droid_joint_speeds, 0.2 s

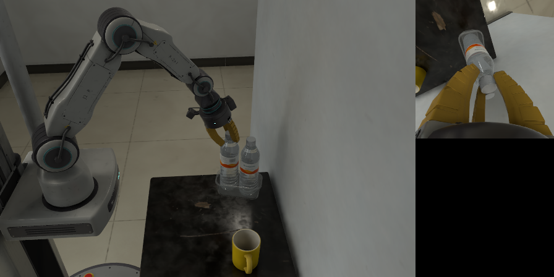R joints -22 33 108 16 30, 527 190 993, 37 15 -92, 10 98 19, 32. Torso joints 537. Camera 426 -763 1695, 3 81 -59, 100 -5 -2

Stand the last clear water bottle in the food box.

[0.01, 0.11, 0.05, -0.15, -0.01, 0.98, 0.000]
